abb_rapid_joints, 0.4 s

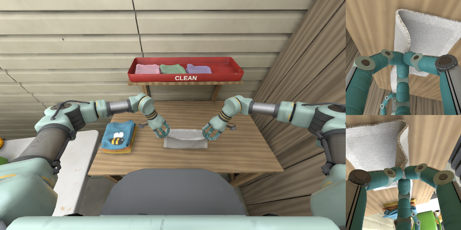R joints 81 48 -105 95 -94 69 58, 462 -200 115, -14 38 -92, -78 53 34, 3, tips 0 -9 142, 8 5 143, -8 6 143. L joints 74 29 -93 92 -108 75 74, 473 48 116, -14 -37 -92, 78 53 -33, 0, tips 0 8 143, 6 -4 143, -5 -4 142. Torso joints 426. Base. Head 0 48. Camera 106 -1 700, 67 0 -75, 0 -100 0
T_ROB_R: MoveAbsJ [80.6,47.6,-105.1,95.5,-94.2,68.8,57.6], vmax, fine, tool0;
T_ROB_R: g_MoveTo 2.6;
T_ROB_R: Set_thumb [0.0,-8.5,142.4];
T_ROB_R: Set_index [7.9,5.0,143.2];
T_ROB_R: Set_middle [-8.0,6.1,142.8];
T_ROB_L: MoveAbsJ [73.5,29.3,-93.4,92.0,-107.5,74.9,74.1], vmax, fine, tool0;
T_ROB_L: g_MoveTo 0.0;
T_ROB_L: Set_thumb [0.0,8.3,142.6];
T_ROB_L: Set_index [6.1,-4.2,143.4];
T_ROB_L: Set_middle [-5.4,-4.2,142.2];
Set_torso [426.2];
Set_base [0.0,0.0,0.0];
Set_head [0.0,48.0];

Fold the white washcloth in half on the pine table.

T_ROB_R: MoveAbsJ [77.7,40.6,-104.7,79.8,-89.4,72.6,47.4], vmax, fine, tool0;
T_ROB_R: g_MoveTo 28.8;
T_ROB_R: Set_thumb [0.0,14.9,125.9];
T_ROB_R: Set_index [-22.6,-13.1,113.4];
T_ROB_R: Set_middle [22.7,-12.6,113.7];
T_ROB_L: MoveAbsJ [71.9,23.1,-93.4,74.1,-101.4,77.4,60.1], vmax, fine, tool0;
T_ROB_L: g_MoveTo 31.1;
T_ROB_L: Set_thumb [0.0,-15.4,125.8];
T_ROB_L: Set_index [-24.6,14.2,112.3];
T_ROB_L: Set_middle [23.5,13.7,113.5];
